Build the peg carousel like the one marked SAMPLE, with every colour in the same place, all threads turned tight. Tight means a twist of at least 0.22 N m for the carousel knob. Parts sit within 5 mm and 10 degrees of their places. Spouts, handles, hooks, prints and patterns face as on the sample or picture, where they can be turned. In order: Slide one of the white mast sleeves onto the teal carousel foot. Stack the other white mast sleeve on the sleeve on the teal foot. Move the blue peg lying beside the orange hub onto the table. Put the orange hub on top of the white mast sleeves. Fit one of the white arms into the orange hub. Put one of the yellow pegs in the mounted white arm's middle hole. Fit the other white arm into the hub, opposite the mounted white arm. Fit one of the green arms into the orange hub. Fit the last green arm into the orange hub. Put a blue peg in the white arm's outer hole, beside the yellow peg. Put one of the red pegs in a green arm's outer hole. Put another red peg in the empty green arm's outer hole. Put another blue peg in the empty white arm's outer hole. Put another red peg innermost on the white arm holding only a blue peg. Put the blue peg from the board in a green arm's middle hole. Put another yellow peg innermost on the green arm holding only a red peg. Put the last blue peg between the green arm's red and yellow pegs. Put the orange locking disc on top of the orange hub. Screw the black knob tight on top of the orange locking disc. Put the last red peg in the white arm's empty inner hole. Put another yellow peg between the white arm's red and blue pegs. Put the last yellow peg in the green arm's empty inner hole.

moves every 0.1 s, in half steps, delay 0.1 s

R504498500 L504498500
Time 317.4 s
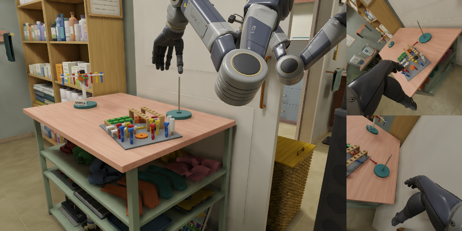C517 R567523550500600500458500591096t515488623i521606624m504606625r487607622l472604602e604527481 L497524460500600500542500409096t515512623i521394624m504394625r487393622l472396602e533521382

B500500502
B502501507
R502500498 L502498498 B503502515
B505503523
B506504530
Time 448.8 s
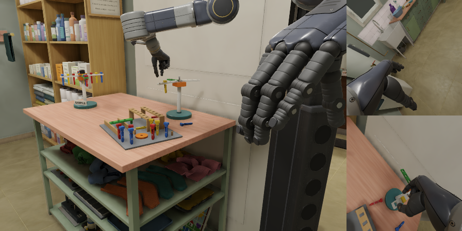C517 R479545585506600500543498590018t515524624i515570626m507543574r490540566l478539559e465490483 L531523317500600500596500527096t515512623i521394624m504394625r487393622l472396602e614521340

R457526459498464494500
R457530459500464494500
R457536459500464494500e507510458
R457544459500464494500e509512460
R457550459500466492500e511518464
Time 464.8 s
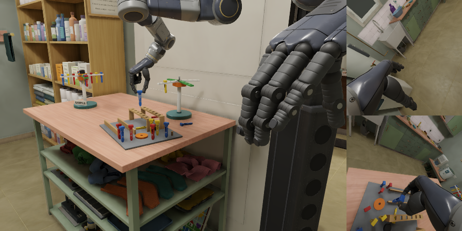C517 R463550519500600502400500490009t515529624i515561625m507544566r490541559l479541553e467473459 L531523317500600500596500527096t515512623i521394624m504394625r487393622l472396602e614520340

R520466571500538500500
R518468571502538500500
R518472571502538500500e495484532
R518474569502536500500e497482536
R518476569502536498500e499486534
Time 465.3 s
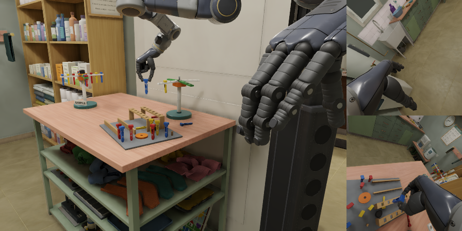C517 R468542539501600503403500526009t515529624i515561625m507544566r490541559l479541553e465468469 L531524317500600500596500527096t515512623i521394624m504394625r487393622l472396602e614521340

R518480571502536498500e497492530
R518484569502538500500e499496532
R518486569502538500500e499498530
R518488569502536498500e499496528
R518488569502536498500
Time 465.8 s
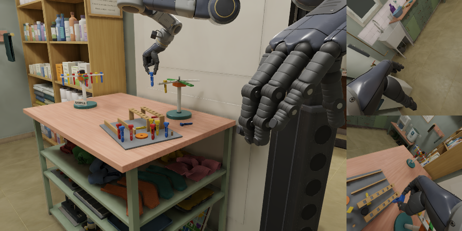C517 R473537558503600503419501558009t515529624i515561625m507544566r490541559l479541553e465467478 L531524317500600500596500527096t515512623i521394624m504394625r487393622l472396602e614521339

R518488567502538500500
R518488567502538500500t502507499m500501500r500501499
R518488567502536498500e501498528
R518490565502534498500
R514498550502526500500
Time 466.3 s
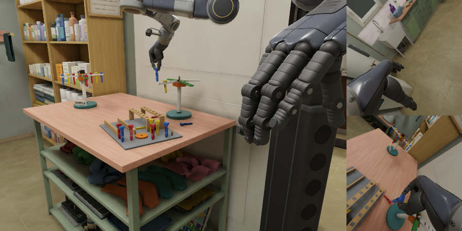C517 R478534576506600503443501582009t516529624i515561625m507545565r490542558l479541553e465467487 L531523317500600500596500527096t515512623i521394624m504394625r487393622l472396602e614521339

R509512530502516500500
R506516514
R504508504500502500500
hold
hold
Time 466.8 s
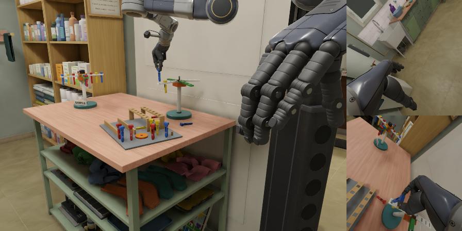C517 R479536582506600502453501588009t516529624i515561625m507545565r490542558l479541553e465469490 L531524317500600500596500527096t515512623i521394624m504394625r487393622l472396602e614521339

hold
R500504500500496498500
R500508500500494498500
R502512502
R502514502t499507498
R504520502
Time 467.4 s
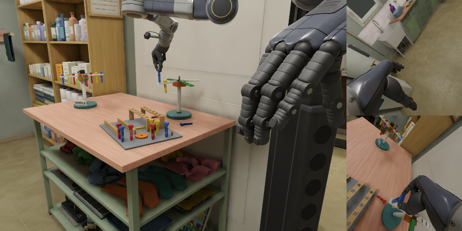C517 R479538583507600503450501587009t516529624i515561625m507545565r490542558l479541553e465471491 L531524317500600500596500527096t515512623i521394624m504394625r487393622l472396602e614521339

R504530502e500510506
R504546502
R506558502
R506550502
R504532500
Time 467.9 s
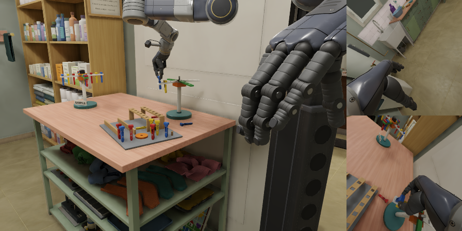C517 R480548583507600503450501587009t515529624i515561625m507545565r490542558l479541553e465477492 L531524317500600500596500527096t515512623i521394624m504394625r487393622l472396602e614521339

R502514500
hold
hold
Rt501505499i501495499
Rt500502500i500498500
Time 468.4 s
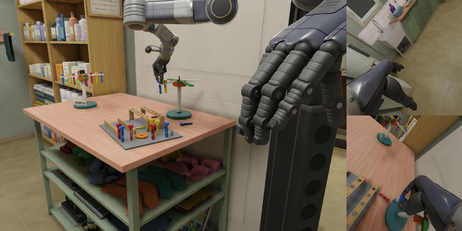C517 R480553583507600503450501587009t515529624i515562625m507545565r490542558l479541553e465480493 L531524317500600500596500527096t515512623i521394624m504394625r487393622l472396602e614521339

Rt500499500i500501500
Rt500498500i500502500
Rt500497500i500503500
Rt500496500i500504500
Rt500498500i500504500m500500502r500500502l500500502
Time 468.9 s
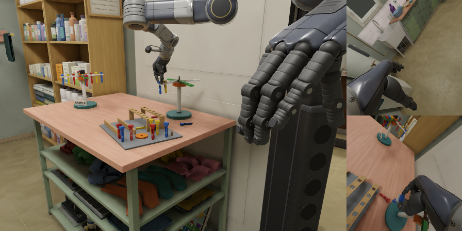C517 R480553583507600503450501587015t515526624i515565626m507545566r490542558l479541553e465480493 L531524317500600500596500527096t515512623i521394624m504394625r487393622l472396602e614521339

Rm500499505r500500503
Rm500500504r500500504
Rl500500502
R502496500m499500502
R502482498r500500502l500500502e498482494
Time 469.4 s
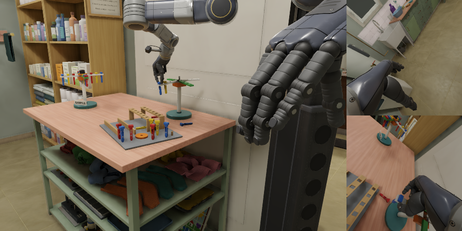C517 R480552583507600503450501587017t515525624i516568626m507544570r490542563l478541556e465480493 L531524317500600500596500527096t515512623i521394624m504394625r487393622l472396602e614521339

R500466494m500500502e496470490
R499464484500504500500m500500502
R501472474500508500500m500500502r500499501l500499501
R501482482500508500500m500500502
Rr500499501
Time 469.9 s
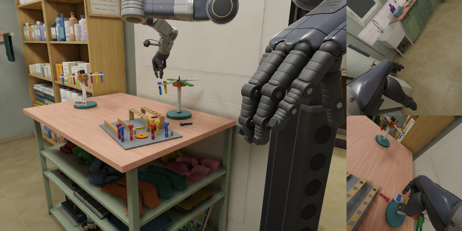C517 R480545579507600503454501589017t515525624i516568626m506544573r490541565l478540558e464474487 L531524317500600500596500527096t515512623i521394624m504394625r487393622l472396602e614521340

R502500500m500500501r500499501l501500501
Rl501499501
hold
hold
R502500486500504500500t500502500i500497499
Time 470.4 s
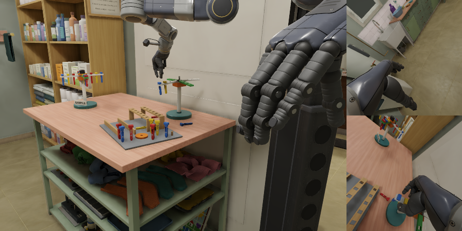C517 R480545579507600502455501589016t515525624i516568626m506544574r490540566l479539559e464474487 L531523317500600500596500527096t515512623i521394624m504394625r487393622l472396602e614521340

R501504468500510502500t500507499i500492498m500500498r500500498l500500499
R500510444500518502500t500501500i500498500m500499500r499500500l500500501e500492440
R500516424500526502500t500504499i500496499m500500499r500500499l500500499e503486416
R499520408500530502500t500501500i500501500m500500501r500500501l500500501e511482402
R501524402500534502500t500499501i499502501e519474395
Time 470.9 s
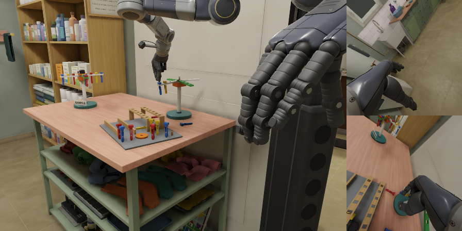C517 R479548565506600501470501595009t515529624i516563625m506543573r490540565l479539559e464472474 L531523317500600500596500527096t515512623i521394624m504394625r487393622l472396602e614521339

R501530402500534502500t500498501i499503501e527468407
R499534406498532502500e528452427
R501534418498530502500e526452453
R500532430500526502500e523462465
R498534434500522504500e526508443
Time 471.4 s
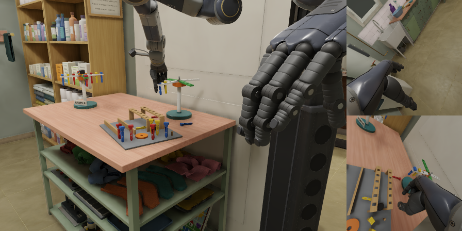C517 R478558537504600500501500600012t515528625i515566625m506543574r490540566l478539560e472461449 L531524317500600500596500527096t515512623i521394624m504394625r487393622l472396602e614521339

R498538430498524504500e545576398
R502546426498528502500e564608384
R501550422500530502500e573592406
R499554418500530504500e574570428
R500554424500530504500e566556446
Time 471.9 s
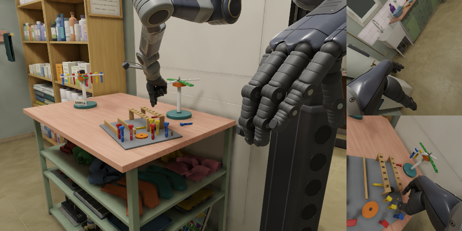C517 R477569518502600499522500597012t515528625i515566625m506543574r490540566l478539560e484479428 L531524317500600500596500527096t515512623i521394624m504394625r487393622l472396602e614521340

R500550434500526502500e555544462
R498538450500520502500e537530479
R499526468500514502500e520514489
R499514484e508506496
R502504496498502500500
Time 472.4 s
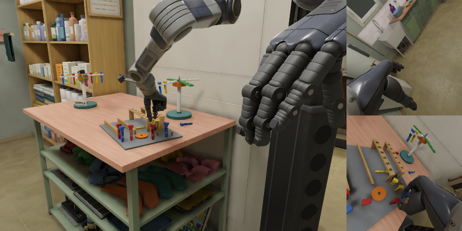C517 R477579503500600501540499592012t515528625i515566625m506543574r490540566l478539560e498490418 L531524317500600500596500527096t515512623i521394624m504394625r487393622l472396602e614521340

R502500502
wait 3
R500500502
R500500504
R500500504
hold
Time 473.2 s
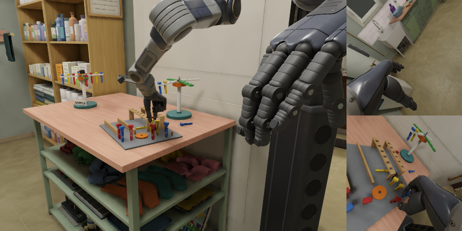C517 R477579503500600500540500591012t515528625i515566625m506543574r490540566l478539560e498490418 L531524317500600500596500527096t515512623i521394624m504394625r487393622l472396602e614521339

hold
R502514502
R502526504
R500532504
R500528504
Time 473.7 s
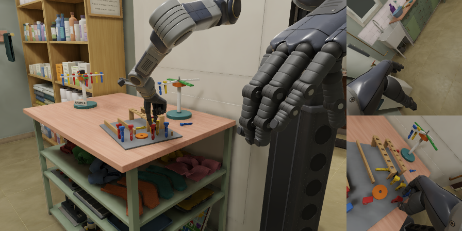C517 R476584503500600500540500591012t515528625i515566625m506543574r490540566l478539560e498494419 L531524317500600500596500527096t515512623i521394624m504394625r487393622l472396602e614521339

R502516502
R502506502
hold
hold
Rt500506500i500495500
hold
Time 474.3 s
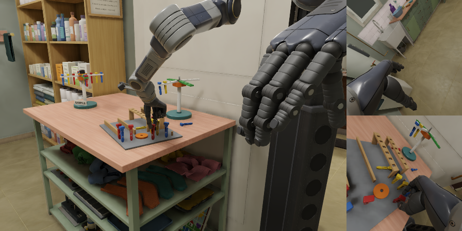C517 R476586503500600500540500591012t515528625i515566625m506543574r490540566l478539560e498495419 L531524317500600500596500527096t515512623i521394624m504394625r487393622l472396602e614521339

Rt500506500i501494500
Rt500505500i501494500
Rt500504499i501496499
Rt501507498i501494498m500500497r500500497l501500498
R500498502
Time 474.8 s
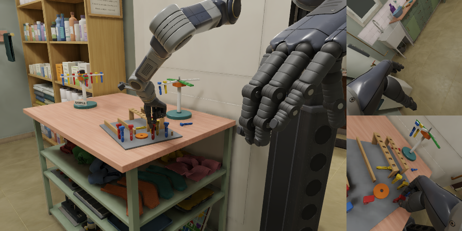C517 R476586503500600500540500591003t515534625i516560626m506543574r490540566l479539560e498495419 L531524317500600500596500527096t515512623i521394624m504394625r487393622l472396602e614521339

R500484502t501508498i501492498m500500497r500500497l501500497
R502466504m500500497r500500497e498474494
R502440510500498500500m500500497r500500497l500500497e496458492
R503420518500496500500e492444494
R505414536500492500500m500500497r500501498l500501498e482440503
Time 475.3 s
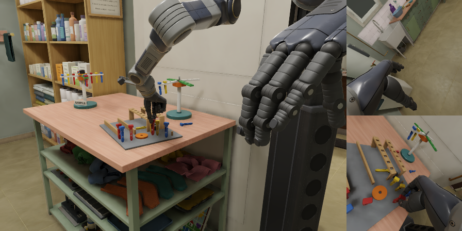C517 R476576504500600500540500592002t515535625i516559626m507544569r490540561l479539555e497486418 L531524317500600500596500527096t515512623i521394624m504394625r487393622l472396602e614521340

R508416556498490500500e467442517
R508424574498486500500e449444536
R509434586498482500500m500501499r499501499l500501499e438438554
R511438592500480498500e434434572
R511440594500480498500
